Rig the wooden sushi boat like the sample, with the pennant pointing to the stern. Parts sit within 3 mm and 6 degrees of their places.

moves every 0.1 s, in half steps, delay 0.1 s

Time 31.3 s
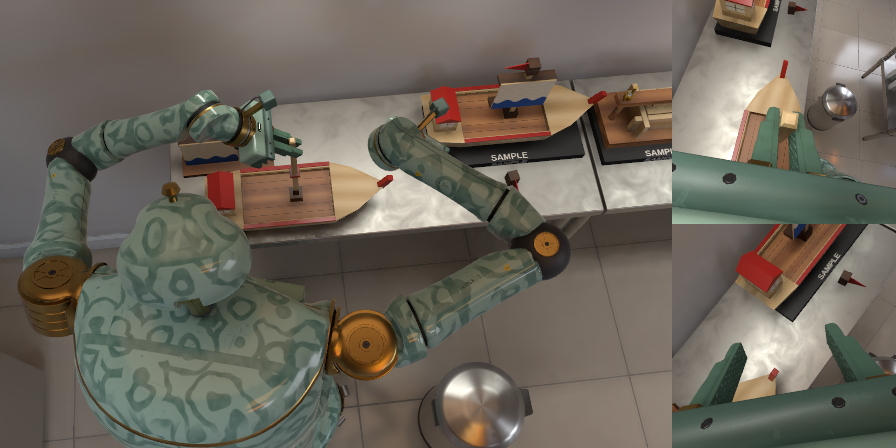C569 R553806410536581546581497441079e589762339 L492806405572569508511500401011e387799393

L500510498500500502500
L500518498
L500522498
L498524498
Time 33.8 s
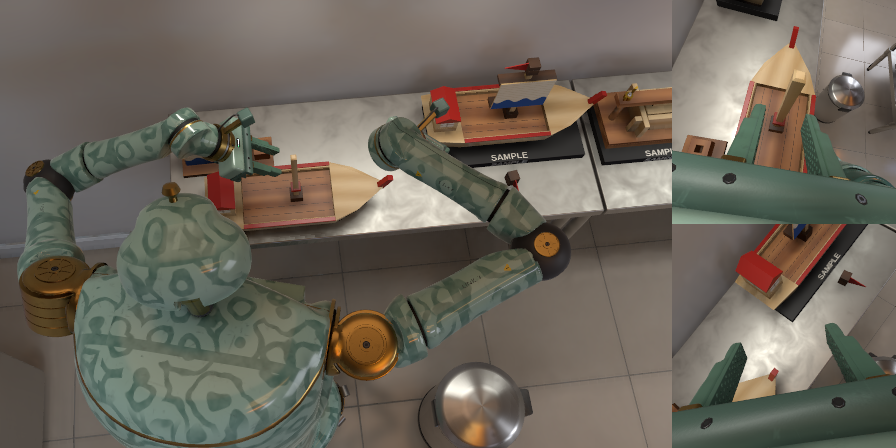C569 R553806410536581546581497441079e589762339 L475820406571569509511501401043e367806383

L405500534500500500506
L408510542
L412518549500500500506
L418524555
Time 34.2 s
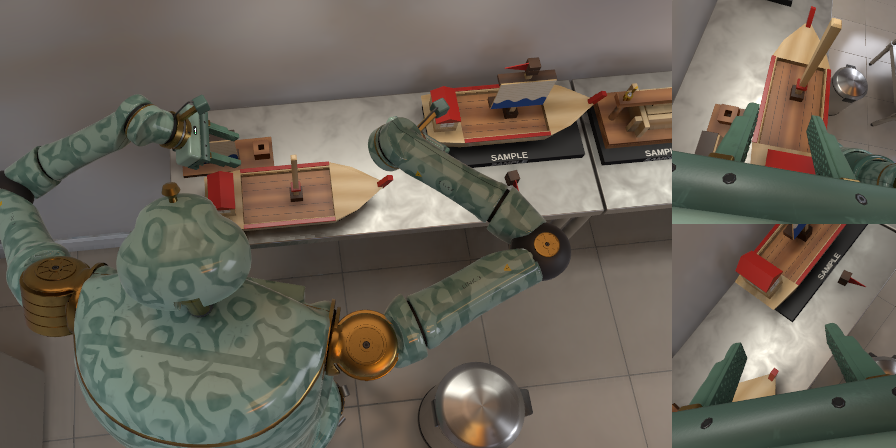C569 R553806410536581546581497441079e589762338 L455821414572569509511501401055e353802375

L424532559500498500500
L429540563
L444544558
L462544543
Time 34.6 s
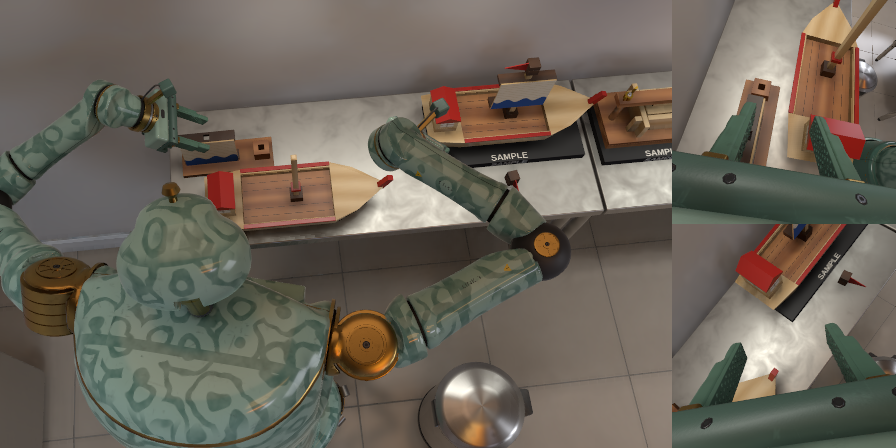C569 R553806410536581546581497441079e589762338 L438830428572569509512500401055e349801372

L479536525
hold
hold
L500498498
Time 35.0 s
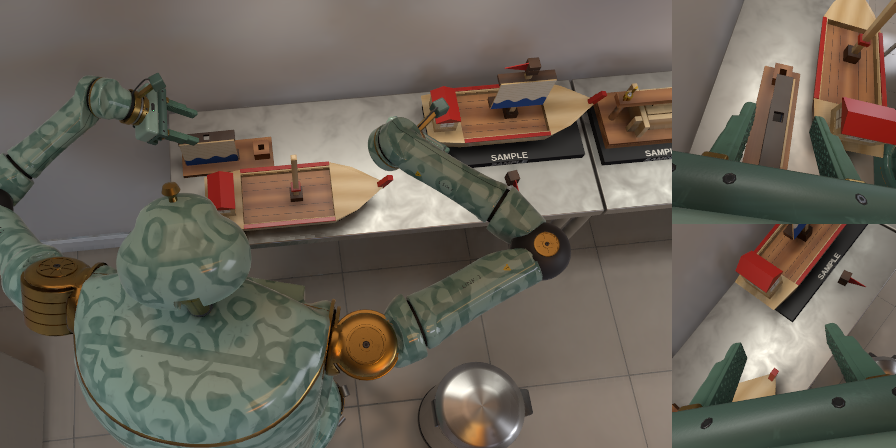C569 R553806410536581546581497441079e589762339 L435834431572569509512500401055e349802371

hold
hold
L512522502
L522546505500498500494
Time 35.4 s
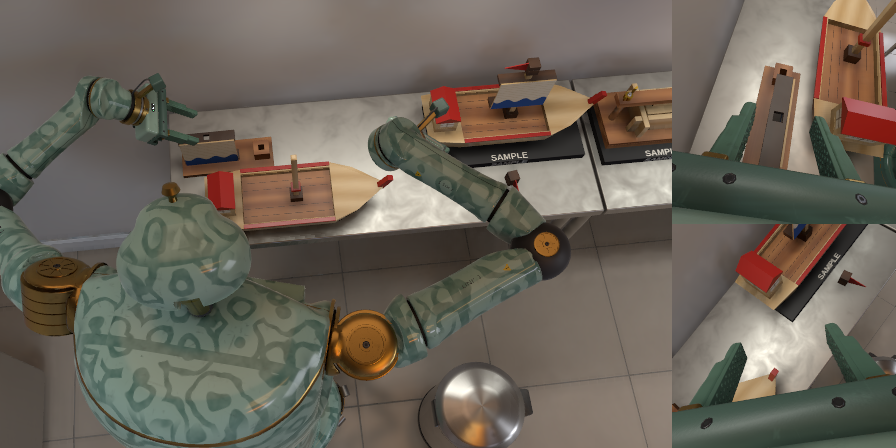C569 R553806410536581546581497441079e589762339 L436836432571569509512501401055e350803372

L524554505
L522550503500500502493
L516538501
L512530500500500500496
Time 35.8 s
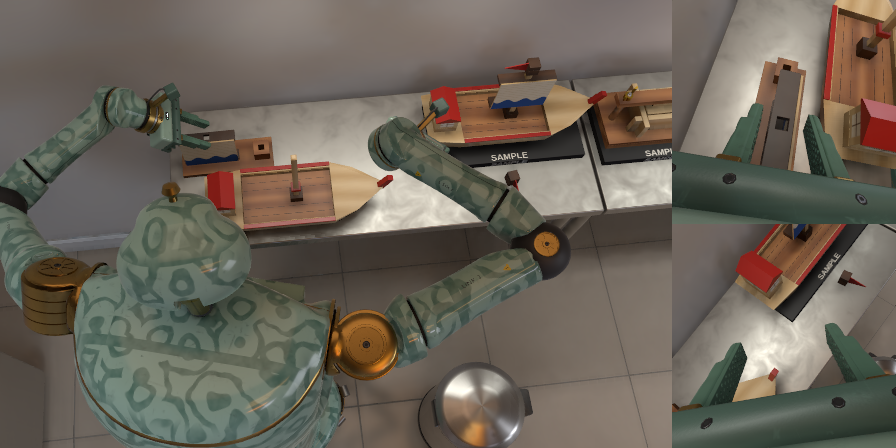C569 R553806410536581546581497441079e589762339 L441847432571570509512500401042e354808373

L508520500
L504510500500500500462
hold
L500502500
